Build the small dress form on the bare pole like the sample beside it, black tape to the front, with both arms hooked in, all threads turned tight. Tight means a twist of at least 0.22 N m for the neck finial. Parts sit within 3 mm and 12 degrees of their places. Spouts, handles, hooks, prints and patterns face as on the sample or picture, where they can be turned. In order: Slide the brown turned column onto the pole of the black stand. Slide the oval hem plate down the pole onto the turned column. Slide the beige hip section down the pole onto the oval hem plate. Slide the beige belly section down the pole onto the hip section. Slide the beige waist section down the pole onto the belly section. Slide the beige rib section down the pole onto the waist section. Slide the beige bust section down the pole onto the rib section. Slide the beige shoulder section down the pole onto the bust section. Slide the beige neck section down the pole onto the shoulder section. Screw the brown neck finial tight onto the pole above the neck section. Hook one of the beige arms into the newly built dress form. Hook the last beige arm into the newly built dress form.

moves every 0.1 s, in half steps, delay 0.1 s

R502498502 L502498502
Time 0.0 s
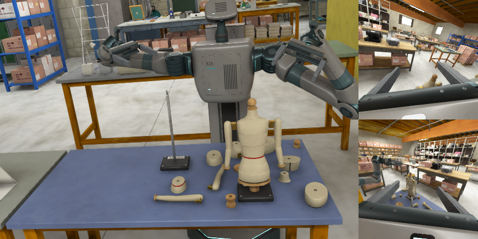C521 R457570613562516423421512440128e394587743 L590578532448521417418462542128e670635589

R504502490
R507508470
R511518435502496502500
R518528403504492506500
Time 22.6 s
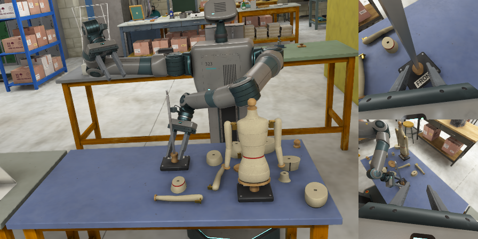C521 R428587610540574446419500441059e383591709 L478683599465581453419500559055e556604571

L548420536e508452494
L565404521500502500500e533436482
L574398493500508500500e569422469
L578406458500518500500e616420455
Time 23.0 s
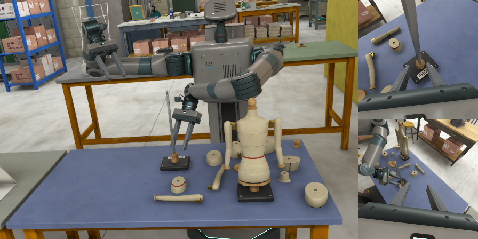C521 R428587610540574446420500441059e383591709 L485671603465581453420500560055e558597570

L579416424500530502500e670424446
L580430406500542502540e708432451
L584440398498548504540e737446461
L594450402498550504534e749460481
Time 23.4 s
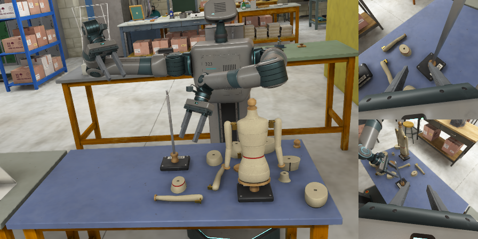C521 R428587610540574446420500441059e383591709 L497658592457581460431499572085e580585562

L606462411498552506500e756474505
L619472423496552508500e761484526
L629482436496552508500e754490549
L636492448496550510500e737492569
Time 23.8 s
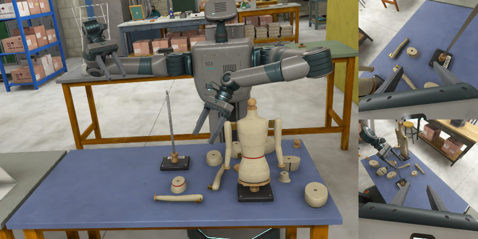C521 R428587610540574446420500441059e383591709 L513653578445579473454499589104e620580561

L640504462498550510500e716484586
L633514474496548510500e682476590
L620522487496544510500e642480584
L604528495496538510500e607488571
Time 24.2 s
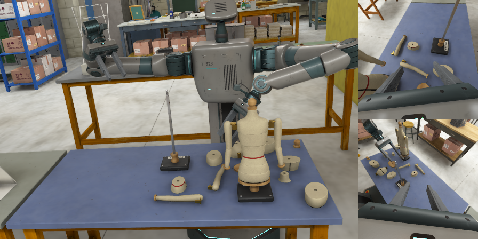C521 R428587610540574446420500441059e383591710 L535654571436576488479498598104e656578573

L594538504496534510500e591508562
L589550512496534510500e589548558
L583560522496534510500e585584556
L575566529498530508500
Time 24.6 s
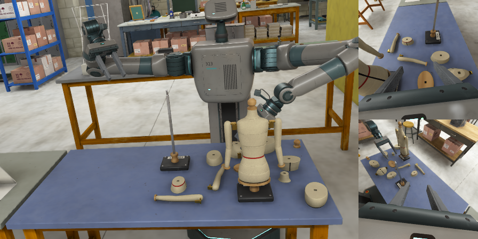C521 R428587610540574446420500441059e383591709 L550660572431572500498499600104e673578584

L563562531498522506500
L547552528498514504500
L531538523
hold
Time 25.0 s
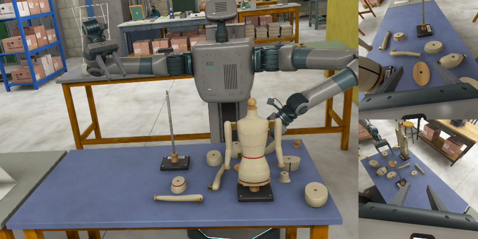C521 R428587610540574446420500441059e383591709 L559670576428569507510500600104e683591591

L508510508
hold
hold
hold
L496516502
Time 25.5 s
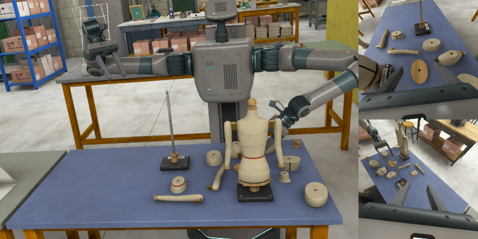C521 R428587610540574446419500441059e383591709 L561672577428569508511500599104e685593593

L490532502
L482554503
L480564505
L478568505
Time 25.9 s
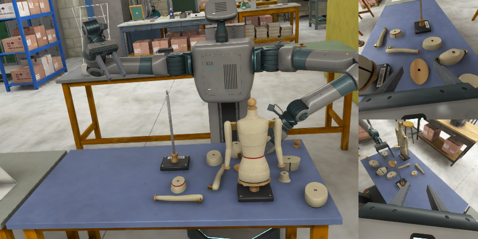C521 R428587610540574446419500441059e383591709 L559678577429570508511500599104e683594591

L480566505e469544473
L482556505e477540479
L486542503e481534485
L492526502
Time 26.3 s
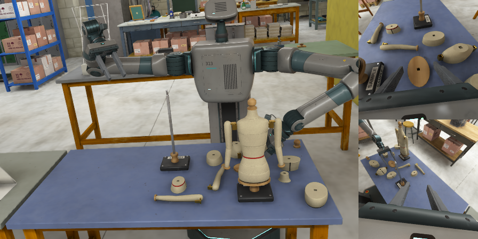C521 R428587610540574446419500441059e383591709 L556688578428569508511500599104e678600586

L496512502
hold
L500500502500500500464
hold
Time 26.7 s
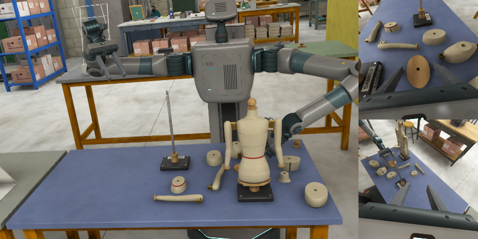C521 R428587610540574446419500441059e383591709 L555690578428569508511500599104e677603585

hold
hold
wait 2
L502476502
L500448502
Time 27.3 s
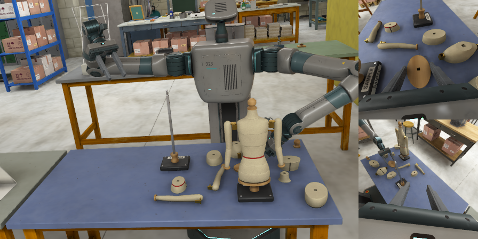C521 R428587610540574446419500441059e383591709 L555690578429570508511500599079e676603585

L494410502
L484382507e510442508
L472362511e498432500
L461356516e490426492
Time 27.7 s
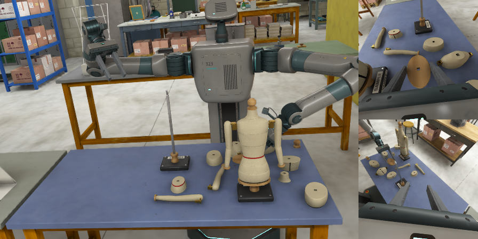C521 R428587610540574446419500441059e383591709 L553677578429570508511500599079e678598587

L447356518e471426481
L437358521e459424474
L429362523e451420470
L425366527e439416469
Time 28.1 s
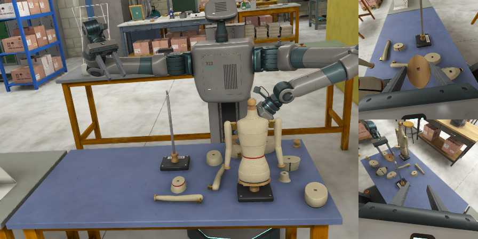C521 R428587610540574446419500441059e383591710 L545654580429570508511500599079e675586585

L419368528e433412469
L417370528e425410471
L415372528e421410476
L415372528e419408482
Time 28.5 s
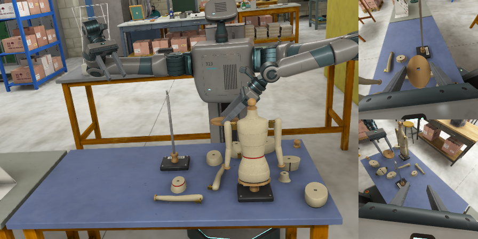C521 R428587610540574446419500441059e383591709 L532634584429570508511500599079e665572580

L413374528
L411374530
L405380532
L399386533
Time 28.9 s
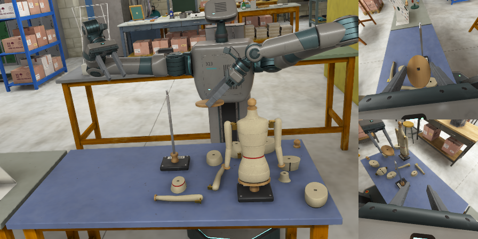C521 R428587610540574446419500441059e383591709 L518614588429570508511500599079e652557577

L389400535e386420497
L380416537e374424500
L374438540e366432502
L374458540e364444504
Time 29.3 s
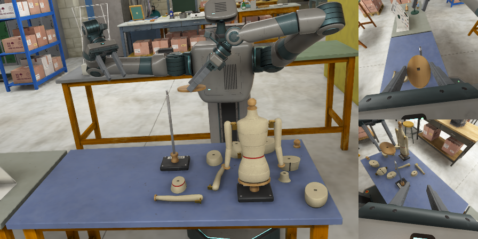C521 R428587610540574446419500441059e383591709 L500599593429570508511500599079e635544577

L386482537e374458506
L401496532
L427504525
L449506518
